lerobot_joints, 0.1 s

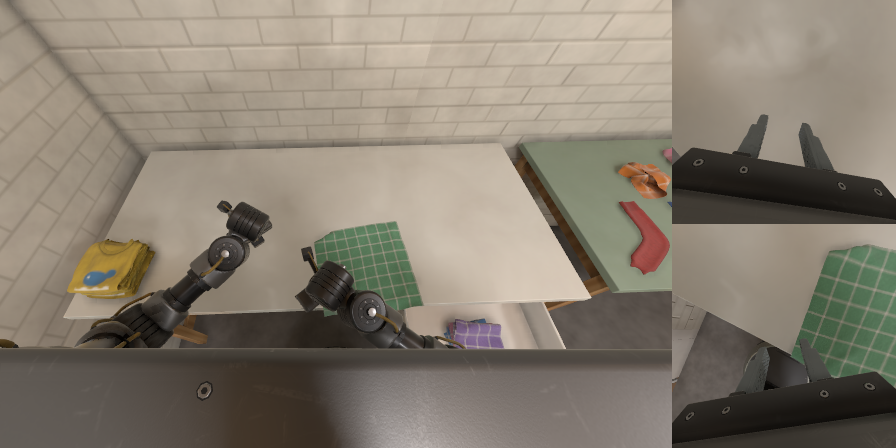R joints 6 1 -57 112 1 -96 16, 333 59 907, 25 22 -94, 66 -75 0, 44. L joints 17 24 -42 107 17 -101 64, 500 260 907, 33 29 -90, 66 -75 0, 44. Torso joints 889. Base. Head 0 57. Camera 120 1 1571, 54 0 -84, 0 -100 0
{"right_j1.pos": 6.2, "right_j2.pos": 0.7, "right_j3.pos": -57.1, "right_j4.pos": 112.3, "right_j5.pos": 1.1, "right_j6.pos": -96.2, "right_j7.pos": 15.6, "right_grip.pos": 40, "left_j1.pos": 17.1, "left_j2.pos": 23.6, "left_j3.pos": -41.8, "left_j4.pos": 107.0, "left_j5.pos": 17.2, "left_j6.pos": -100.8, "left_j7.pos": 64.1, "left_grip.pos": 40, "t1.pos": 888.9, "forward.pos": 0.0, "left.pos": 0.0, "turn_left.pos": 0.0, "pan.pos": 0.1, "tilt.pos": 57.2}

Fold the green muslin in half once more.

{"right_j1.pos": 6.0, "right_j2.pos": 0.7, "right_j3.pos": -56.7, "right_j4.pos": 112.4, "right_j5.pos": 1.1, "right_j6.pos": -96.1, "right_j7.pos": 15.1, "right_grip.pos": 40, "left_j1.pos": 17.3, "left_j2.pos": 23.5, "left_j3.pos": -41.9, "left_j4.pos": 106.8, "left_j5.pos": 17.1, "left_j6.pos": -100.8, "left_j7.pos": 64.2, "left_grip.pos": 40, "t1.pos": 888.9, "forward.pos": 1.7, "left.pos": 0.0, "turn_left.pos": -2.1, "pan.pos": 0.1, "tilt.pos": 57.2}
